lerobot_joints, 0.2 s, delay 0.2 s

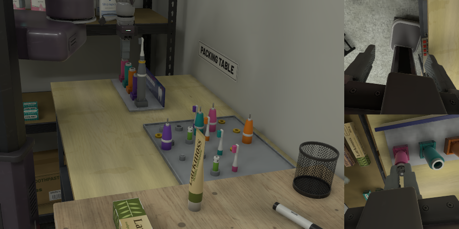R joints 9 57 19 69 0 36 58, 540 -261 118, 0 0 -100, -92 -38 0, 12. L joints -17 4 14 125 0 37 17, 335 103 326, 0 0 -100, 0 -100 0, 94. Torso joints 874. Base. Camera -1050 -503 549, 92 3 -39, 5 -100 5
{"right_j1.pos": 8.6, "right_j2.pos": 56.6, "right_j3.pos": 18.7, "right_j4.pos": 68.6, "right_j5.pos": 0.5, "right_j6.pos": 35.9, "right_j7.pos": 58.4, "right_grip.pos": 13, "left_j1.pos": -17.3, "left_j2.pos": 4.4, "left_j3.pos": 13.8, "left_j4.pos": 124.7, "left_j5.pos": 0.0, "left_j6.pos": 37.1, "left_j7.pos": 17.3, "left_grip.pos": 100, "t1.pos": 874.0, "forward.pos": 0.0, "left.pos": 0.0, "turn_left.pos": 0.0}

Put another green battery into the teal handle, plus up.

{"right_j1.pos": 8.8, "right_j2.pos": 56.5, "right_j3.pos": 18.9, "right_j4.pos": 68.8, "right_j5.pos": 1.0, "right_j6.pos": 35.4, "right_j7.pos": 57.9, "right_grip.pos": 29, "left_j1.pos": -17.3, "left_j2.pos": 4.5, "left_j3.pos": 13.8, "left_j4.pos": 124.7, "left_j5.pos": 0.0, "left_j6.pos": 37.1, "left_j7.pos": 17.3, "left_grip.pos": 100, "t1.pos": 874.0, "forward.pos": 0.1, "left.pos": 0.1, "turn_left.pos": 0.0}
